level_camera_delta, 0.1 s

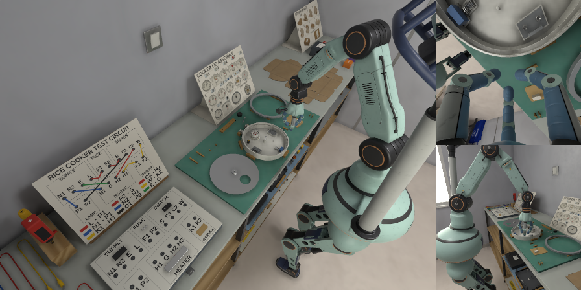R 411 876 942, 8 100 -5, 20 4 98, 27, tips 0 -23 146, 18 10 145, -18 11 145. Base. Camera 967, 3 74 67, 100 -4 0

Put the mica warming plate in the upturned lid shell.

R535500551503502503505t500498501i503502501m497502501 B500500500
